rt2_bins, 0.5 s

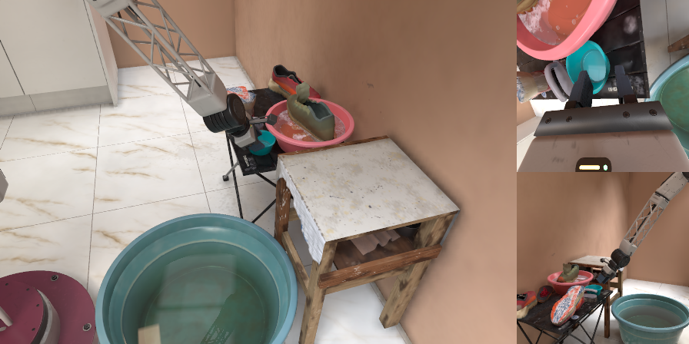R 477 764 79, 22 59 -78, 60 -71 -37, 38. Camera 927 -58 746, -36 67 -65, 88 48 1

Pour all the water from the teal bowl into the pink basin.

0 136 146 102 128 128 128 153
